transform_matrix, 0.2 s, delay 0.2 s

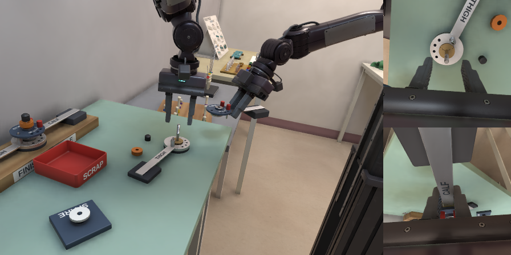R 259 -112 924, 38 43 -82, -75 67 0, 18. L 377 14 925, 0 1 -100, 97 23 0, 45. Base. Camera 173 656 1224, 23 -87 -43, -95 -30 11
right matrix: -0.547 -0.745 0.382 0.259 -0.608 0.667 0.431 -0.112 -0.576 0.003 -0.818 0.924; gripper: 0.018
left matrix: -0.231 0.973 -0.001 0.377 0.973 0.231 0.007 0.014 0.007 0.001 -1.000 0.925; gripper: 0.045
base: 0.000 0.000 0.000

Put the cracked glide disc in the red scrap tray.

right matrix: -0.546 -0.745 0.382 0.259 -0.608 0.667 0.431 -0.112 -0.576 0.003 -0.818 0.924; gripper: 0.000
left matrix: -0.231 0.973 -0.001 0.376 0.973 0.231 0.007 0.015 0.007 0.001 -1.000 0.889
